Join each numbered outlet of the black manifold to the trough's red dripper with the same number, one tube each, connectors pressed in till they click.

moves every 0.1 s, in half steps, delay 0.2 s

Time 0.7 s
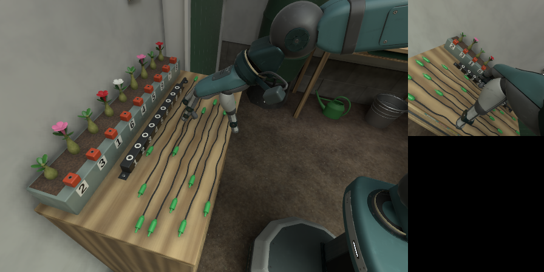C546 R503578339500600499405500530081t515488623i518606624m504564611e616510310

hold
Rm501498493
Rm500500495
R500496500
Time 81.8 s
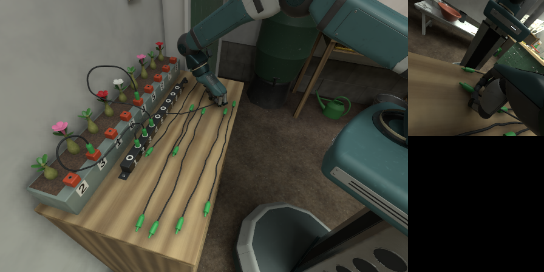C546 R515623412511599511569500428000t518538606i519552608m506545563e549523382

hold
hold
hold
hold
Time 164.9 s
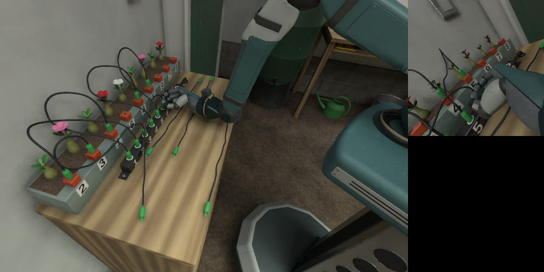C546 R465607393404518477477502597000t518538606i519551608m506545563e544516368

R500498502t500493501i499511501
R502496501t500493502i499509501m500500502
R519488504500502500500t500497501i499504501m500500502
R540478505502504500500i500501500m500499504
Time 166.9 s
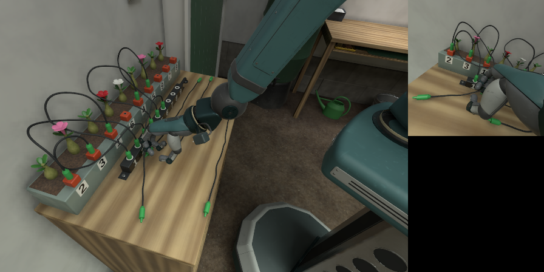C546 R470606327480594472407491535006t518532607i518562608m506543574e557487335

R477536415520462483500
R488550449510478491500
R495538479503492497500
R498514492500498500500
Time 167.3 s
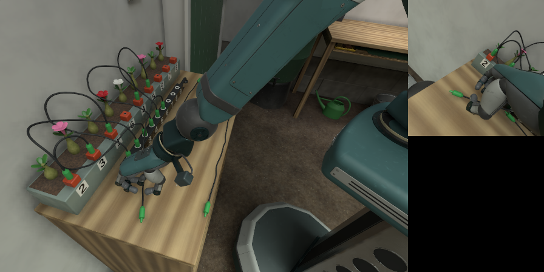C546 R466614310499599484400500507006t518532607i518562608m506543574e551494327

hold
hold
R500516498
R499530496
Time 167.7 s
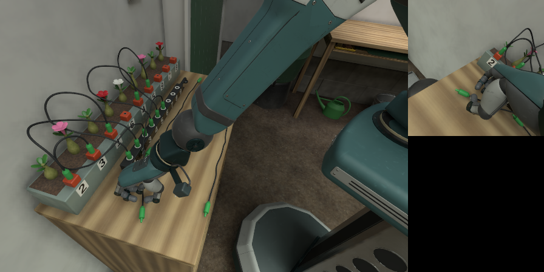C546 R466616309499599484400500506006t518532607i518562608m506543574e550496327

R500532498
R500526500
R502514500
R502506500
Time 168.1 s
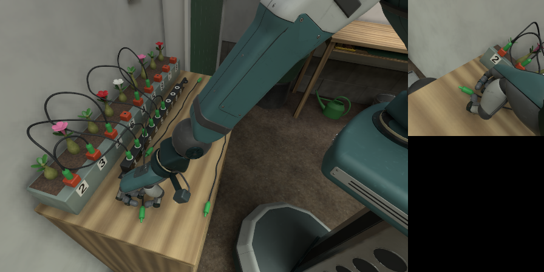C546 R465622308499599484400500506006t518532607i518562608m506543574e547499326

hold
Rt500504500i501495500
hold
Ri500495500
Rt500502500i500495500
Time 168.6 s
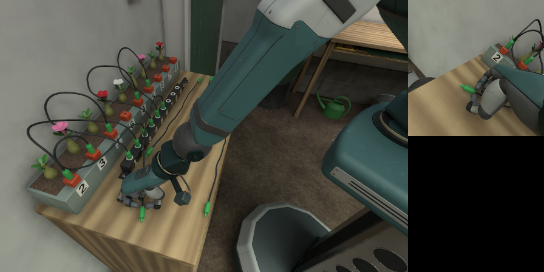C546 R466622308499599484400500506003t518533607i518560608m506543574e547500326

Rt500502500i500495500
Ri501495500
Rt500500499i500497499
Rt500505496i501494496m500500498
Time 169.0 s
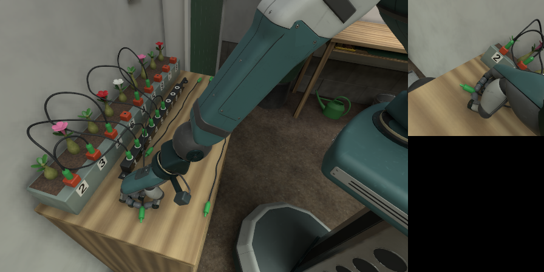C546 R466622308499599484400500506000t518536607i519555608m506543574e547500326

Rt501509495i502491495m500500497
Ri502491495m500500497
Rm500500497
Rt501508496m500500497
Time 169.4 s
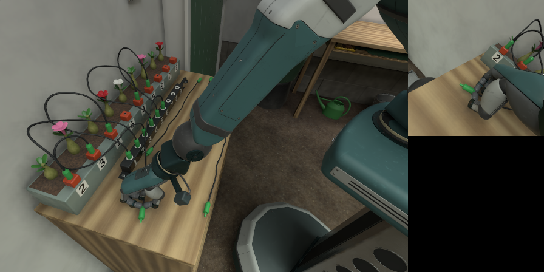C546 R466622308499599484400500506000t518537606i520552607m507543572e547500326

Rt501509496i498492495m500500497
Rm500500497
Rt501509495m500500497
R500496500t501510495i498491494m500500497
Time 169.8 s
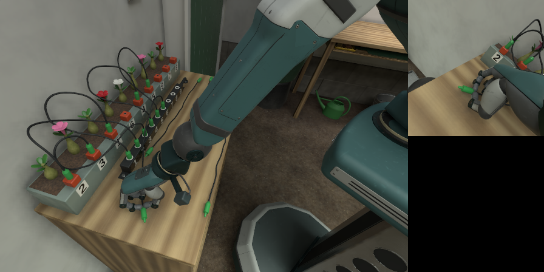C546 R466622308499599484400500506000t518537606i523552608m507543568e547500326

R500474500m500500497
R501450504502498501500i499490494
R508428523509492512500t502510494m500501498
R515418544516486525500t502509496i501491495
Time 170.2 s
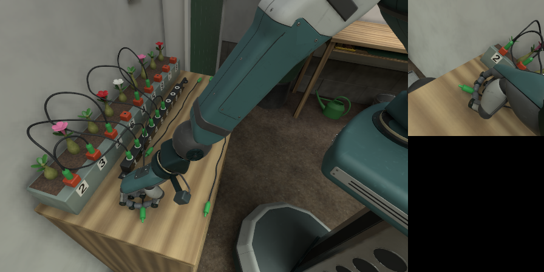C546 R466619308499599484400500506000t517538606i520552608m507543565e549496327

R521418563525480533500t501506497i501494497
R526422572532478539500t502507496i502493496m500501499
R526428580537480542500t502509495i502491494
R526434582541482543500t502511494i501490493
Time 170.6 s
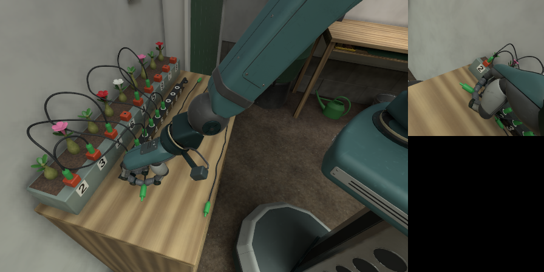C546 R468602319481598497402481493000t517538606i519552608m507544563e560484332

R526444582545486542500t501512494i499489493
R526454582549490541500t502513493i502488492
R524466583551494539500t502514492i502486491
R522476581553498539500
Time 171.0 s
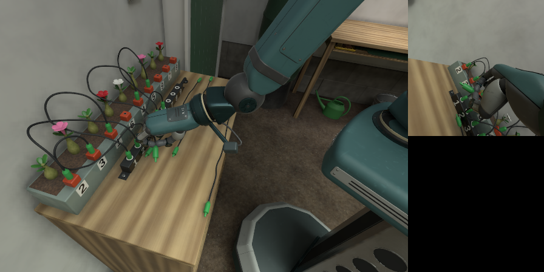C546 R473589336451585521414457472000t517538606i520552608m507545562e567479337

R518482580554502536500
R505486579556506534500t503515492
R470492569553506532500
R430500558550506529500
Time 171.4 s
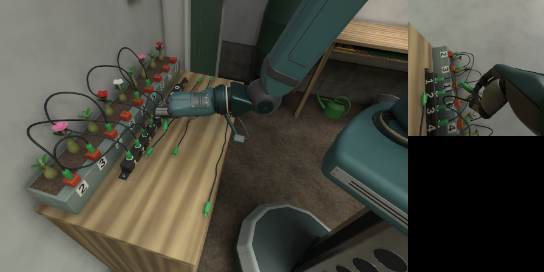C546 R476582353432555547427450453000t517538606i519551608m507545562e562483342

R402506547545506526500t503515491
R396508536538506522500
R406514527527504516500
R421520521517504510500
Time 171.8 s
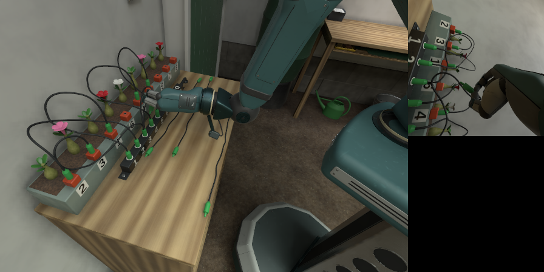C546 R460580365426521564435455439000t517538606i519551608m507545562e548498346

R438526515510502506500
R455526511
R476518504
R492506500t502513492i502488491
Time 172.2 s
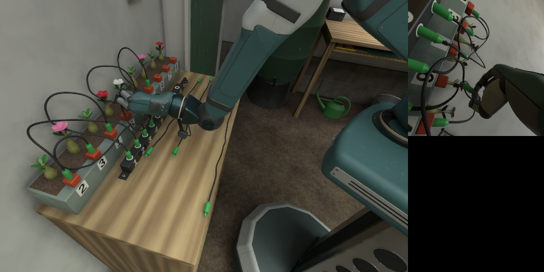C546 R445584369427508568436458436000t517538606i519551608m507545562e541509348

Rt502509495i502491494
R500500498t501507497i501493496
hold
hold
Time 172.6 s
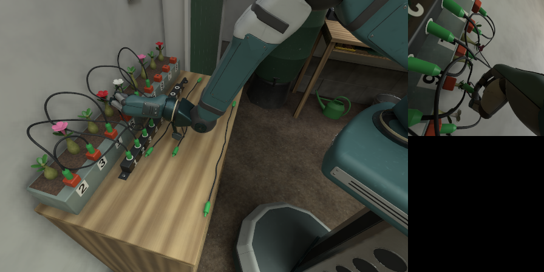C546 R443585370427508567436457436000t517538606i519551608m507545562e540510348

Rt502508496
R500500500
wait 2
R500500498509502494500
R501498496519502485500
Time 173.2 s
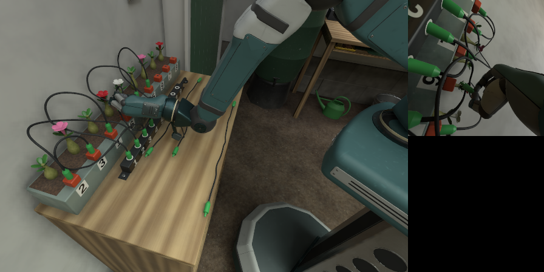C546 R443585370427508567436457436000t517538607i519551608m507545562e540510348

R503498495522502482500
R503500497523502484500
R501504498523502484500
R499504496523500484500
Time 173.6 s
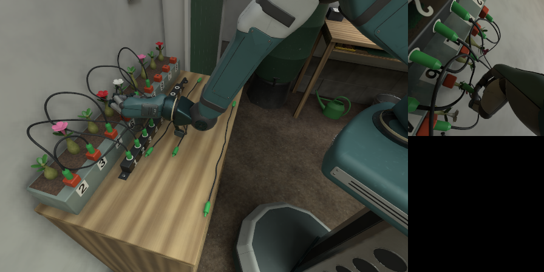C546 R443585369428506569432474432000t517538607i519551608m507545562e542507347

R499504494523500484500
R497506495521500485500
R497506497514500488500
R500506498
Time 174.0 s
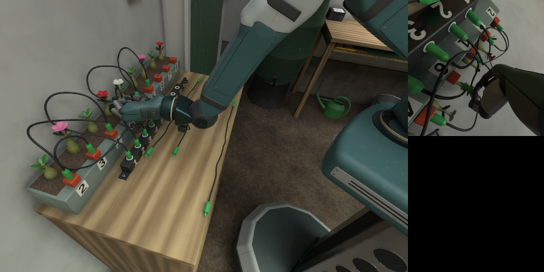C546 R443586368429502570430494429000t517538607i519551608m507545562e543505346

R501506498500500500500
R500508498
R500508500
R500510500
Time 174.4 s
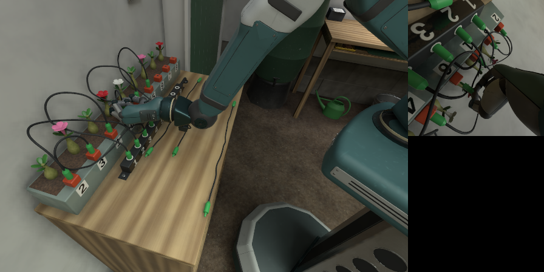C546 R443588367429502570430497429000t517538607i519551608m507545562e543506346

R500512500i502492495
R500514500t502510495i502491494
R500516500t502511494i502490493
Rt503513493i503488492
